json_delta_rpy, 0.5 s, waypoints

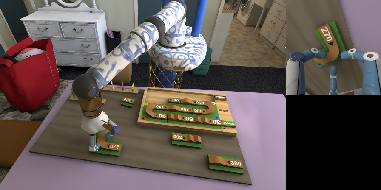R 646 -285 45, 0 0 -100, 51 -86 0, 40, tips 0 -28 133, 24 14 132, -24 14 132. Base. Camera 1018 -97 594, -76 -5 -65, -7 100 0

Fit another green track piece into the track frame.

{"arm": {"position": {"x": 1.8, "y": 0.2, "z": -20.7}, "rotation": {"roll": 0.1, "pitch": -0.1, "yaw": 0.4}, "grip": 0.26, "thumb": {"thumb_x": 0.0, "thumb_y": 3.0, "thumb_z": 0.0}, "index": {"index_x": -2.0, "index_y": -1.0, "index_z": 0.0}, "middle": {"middle_x": 2.0, "middle_y": -1.0, "middle_z": 0.0}}, "base": {"forward": -0.1, "left": 0.3, "turn_left": 0.0}}
